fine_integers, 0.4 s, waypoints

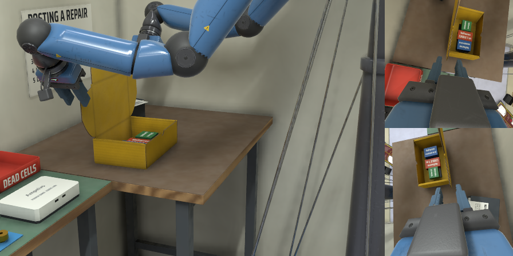R 614 -57 194, -9 64 -77, 99 14 0, 35. L 563 307 195, 9 -64 -76, -99 -14 0, 35. Base. Camera -241 1262 492, 43 -85 -29, -89 -45 0
61378,-5701,19422,-16740,-19197,-6073,3490,56288,30671,19476,19550,-17000,7163,3460,0,0,0

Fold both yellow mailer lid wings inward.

61261,-4346,17753,-16743,-19194,-6070,2590,56634,29399,17775,19551,-16998,7159,2560,8,-1,0
